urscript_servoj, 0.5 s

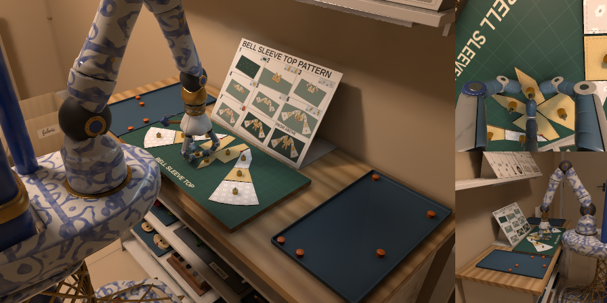R joints 0 24 5 136 -7 20 -8, 375 20 20, 0 -1 -100, 95 31 0, 31, tips 0 -26 132, 20 11 132, -19 11 132. Torso joints 508. Base. Camera -207 -798 693, 54 63 -55, 76 -65 0
servoj([0.0052, 0.4130, 0.0802, 2.3759, -0.1149, 0.3528, -0.1369])
rq_move(199)
set_thumb([0.000, -0.026, 0.132])
set_index([0.020, 0.011, 0.132])
set_middle([-0.019, 0.011, 0.132])
set_torso([0.508])
set_base([0.000, 0.000, 0.0000])

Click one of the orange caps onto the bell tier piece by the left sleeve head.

servoj([0.0028, 0.2745, 0.1156, 2.3589, -0.0802, 0.5078, -0.1345])
rq_move(202)
set_thumb([0.000, -0.023, 0.133])
set_index([0.019, 0.012, 0.132])
set_middle([-0.020, 0.011, 0.132])
set_base([0.000, 0.000, -0.0001])
